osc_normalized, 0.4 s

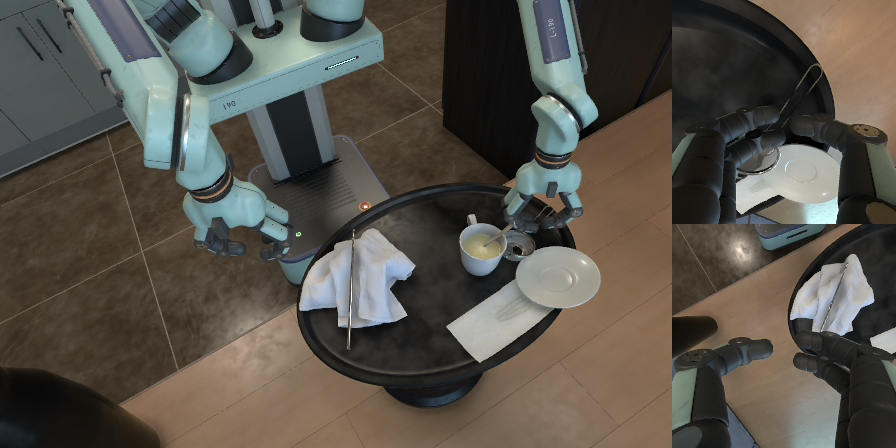R 695 -227 925, -8 3 -100, 36 93 0, 25, tips 0 -25 159, 15 23 160, -15 23 160. L 751 331 700, 12 -4 -99, 49 87 2, 8, tips 0 19 159, 15 -14 161, -15 -9 158. Camera 1149 -163 1486, -61 11 -78, 37 92 -16

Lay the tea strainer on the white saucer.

[0.000, 0.000, 0.000, 0.000, 0.000, 0.000, 0.68, 0.000, 0.000, 0.000, 0.000, 0.000, 0.000, 0.000, 0.000, 0.000, -0.037, 0.028, 0.014, -0.002, 0.001, 0.052, 1.00, 0.000, 0.000, 0.000, 0.000, 0.000, 0.000, 0.000, -0.006, 0.006]
